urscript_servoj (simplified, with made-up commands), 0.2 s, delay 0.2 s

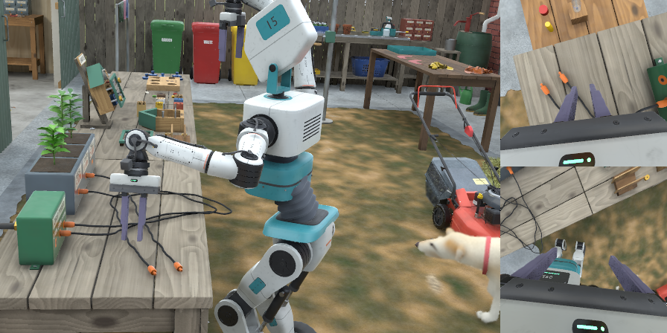R joints 169 12 -136 64 -18 115 -145, 342 -148 469, 0 0 -100, 0 -100 0, 128. L joints 97 116 -85 99 71 -103 95, 174 705 84, -13 28 -95, 90 43 0, 30. Torso joints 301. Base. Camera -698 1882 775, 39 -86 -31, -90 -43 6
right: servoj([2.9533, 0.2148, -2.3782, 1.1207, -0.3149, 2.0094, -2.5342])
right: rq_move(0)
left: servoj([1.6877, 2.0286, -1.4896, 1.7363, 1.2308, -1.7973, 1.6562])
left: rq_move(195)
set_torso([0.301])
set_base([0.000, 0.000, 0.0000])

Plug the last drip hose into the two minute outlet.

right: servoj([2.9520, 0.2139, -2.3781, 1.1195, -0.3152, 2.0097, -2.5349])
left: servoj([1.5069, 2.0872, -1.4822, 1.6704, 1.2939, -1.7601, 2.0290])
